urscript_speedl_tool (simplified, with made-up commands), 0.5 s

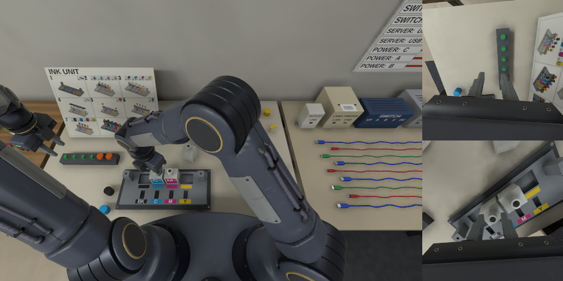R -200 640 287, 1 100 0, 85 -1 -52, 32. L -525 571 335, 0 100 0, 17 0 99, 32. Base. Head 0 57. Camera 1544, 0 84 54, 100 0 0

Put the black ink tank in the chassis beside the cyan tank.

right: speedl(in_tool([0.214, 0.057, -0.033, 0.01, 0.00, -0.60]), a=5)
right: rq_move(171)
left: speedl(in_tool([0.000, 0.000, 0.000, 0.00, 0.00, 0.00]), a=5)
left: rq_move(182)
set_base([0.000, 0.000, 0.000])
set_head([0.00, 0.00])
